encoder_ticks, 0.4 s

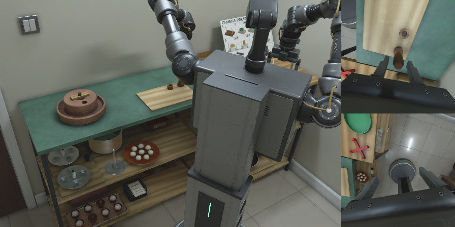R joints 145 -5 -133 105 -31 42 -159, 457 -17 275, 0 0 -100, 0 -100 0, 110. L joints -47 135 12 97 -43 24 -73, 494 515 117, 0 0 -100, 41 91 0, 48. Torso joints 690. Camera -939 -255 961, 71 41 -58, 52 -85 3
3692,1989,537,3238,1700,2529,244,110,1515,3585,2184,3151,1560,2319,1221,48,690

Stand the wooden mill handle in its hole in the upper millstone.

3692,1989,537,3238,1700,2528,244,110,1479,3581,2189,3144,1580,2300,1224,48,690
